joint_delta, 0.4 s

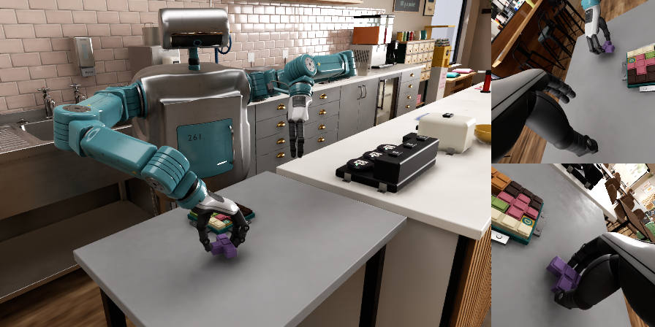R joints 100 36 -102 67 129 -60 -64, 583 -170 39, 0 0 -100, 12 99 0, 42, tips 15 18 124, 21 75 125, 4 75 125. L joints 119 49 -95 123 82 -63 44, 464 119 174, 1 0 -100, -82 57 -1, 78, tips 15 0 124, 21 -93 125, 4 -93 125. Torso joints 280. Camera 1190 -451 470, -81 46 -35, 50 86 -2

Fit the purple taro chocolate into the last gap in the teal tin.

R527489510512535394390485t501511498i500494499m500497499 L501500500500500500500501t500500500i500500500m500500500
